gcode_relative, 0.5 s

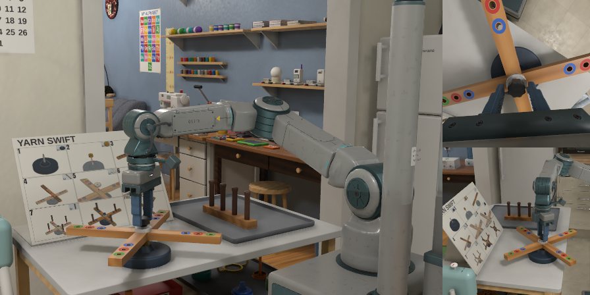R 498 312 944, 1 0 -100, -50 87 -1, 42. Camera -580 978 1310, 75 -64 -15, -64 -76 1

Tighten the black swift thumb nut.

G91 G1 X-0.4 Y0.8 Z-0.1 A0.1 B0.0 C-14.5 S23.3
